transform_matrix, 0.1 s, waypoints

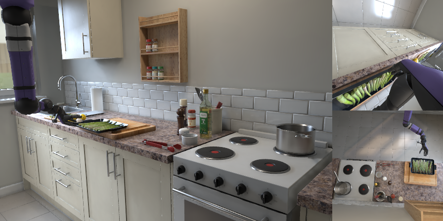R 381 288 1014, 93 -29 -25, 10 82 -57, 93, tips 15 -10 122, 21 104 119, 4 105 123, -13 106 120, -28 101 98. Base. Camera -431 -1297 1345, 70 69 -16, 70 -71 -2
matrix: -0.363 0.102 0.926 0.381 -0.500 0.818 -0.286 0.288 -0.786 -0.567 -0.246 1.014; gripper: 0.093; thumb: 0.015 -0.010 0.122; index: 0.021 0.104 0.119; middle: 0.004 0.105 0.123; ring: -0.013 0.106 0.120; little: -0.028 0.101 0.098
base: 0.000 0.000 0.000

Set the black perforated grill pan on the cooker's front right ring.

matrix: -0.321 0.079 0.944 0.383 -0.633 0.724 -0.276 0.285 -0.705 -0.686 -0.182 1.006; ring: -0.012 0.106 0.120
base: 0.000 0.001 0.000
